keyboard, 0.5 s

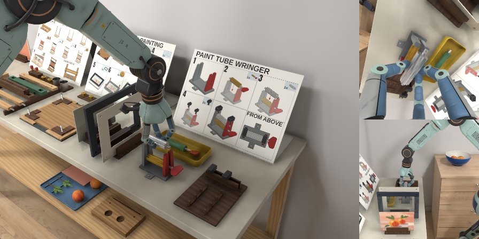R -58 584 844, 9 99 11, 58 -15 80, 12, tips 0 -30 145, 1 3 144, -8 3 142. Base. Camera 697, 0 52 85, 100 0 0

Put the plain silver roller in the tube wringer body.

> a1 f17 i1 q2 j1 z19
